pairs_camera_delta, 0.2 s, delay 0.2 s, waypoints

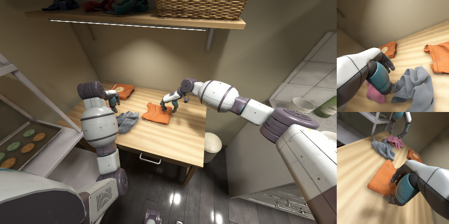R 8 -15 828, -1 67 74, -97 -20 17, 45, tips 22 25 153, 30 90 155, 5 91 154. L -352 -36 760, -1 67 74, 17 73 -66, 49, tips 21 -23 153, 30 -93 154, 6 -93 155. Base. Head 12 48. Camera 1508, 0 -67 -74

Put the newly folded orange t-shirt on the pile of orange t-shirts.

R: position x=+32 y=+9 z=-7 rotation rx=+0.0 ry=+1.0 rz=+1.1 thumb thumb_x=+0 thumb_y=+0 thumb_z=+0 index index_x=+0 index_y=+1 index_z=+0 middle middle_x=+0 middle_y=+1 middle_z=+0 | L: position x=+22 y=-1 z=+2 rotation rx=+0.1 ry=-1.7 rz=-2.4 grip=+1 thumb thumb_x=+0 thumb_y=+0 thumb_z=+0 index index_x=+0 index_y=+0 index_z=+0 middle middle_x=+0 middle_y=+0 middle_z=+0 | base forward=+8 left=+8 turn_left=+1.2
